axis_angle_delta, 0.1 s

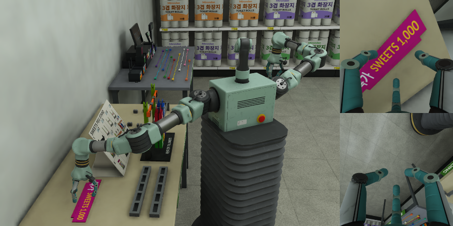R 423 -477 315, 4 5 -100, 43 90 6, 44, tips 0 -30 147, 26 15 147, -26 15 146. L 32 818 54, -12 18 -98, -79 58 20, 92, tips 0 54 146, 47 -27 147, -47 -27 147. Base. Camera -1264 816 1052, 85 -29 -44, -34 -94 -3

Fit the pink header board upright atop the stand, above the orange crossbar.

right position: 0.0 0.0 0.0; gripper: 4.4; index: 0.0 0.0 0.0; middle: 0.0 0.0 0.0
left position: 0.3 -0.6 0.0; rotation: -0.42 -0.11 0.90 11.1; gripper: 9.2; thumb: 0.0 0.0 0.1; index: 0.0 0.0 0.0; middle: 0.0 0.0 0.0
base: 0.0 0.0 0.0
